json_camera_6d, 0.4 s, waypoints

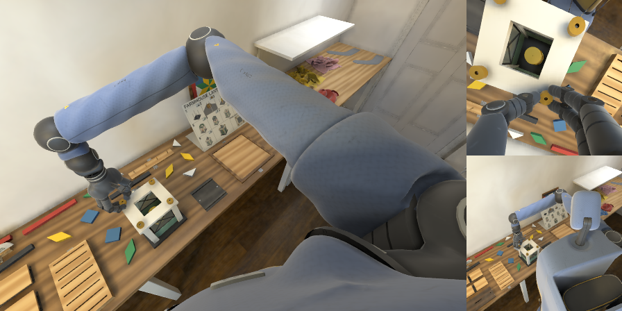R -432 176 759, 0 63 77, -42 70 -57, 12, tips 0 -18 176, 15 16 177, -15 17 177. Base. Camera 905, 0 -64 -77
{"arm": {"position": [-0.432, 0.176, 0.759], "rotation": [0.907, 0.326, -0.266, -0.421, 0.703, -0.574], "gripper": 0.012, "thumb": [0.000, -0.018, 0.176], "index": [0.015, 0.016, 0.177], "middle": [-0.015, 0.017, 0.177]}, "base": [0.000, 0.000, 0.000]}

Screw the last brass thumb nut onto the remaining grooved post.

{"arm": {"position": [-0.430, 0.179, 0.758], "rotation": [0.334, 0.727, -0.599, -0.942, 0.258, -0.213], "gripper": 0.000, "thumb": [0.000, -0.005, 0.171], "index": [0.015, 0.007, 0.174], "middle": [-0.015, 0.006, 0.173]}, "base": [0.000, 0.000, 0.000]}
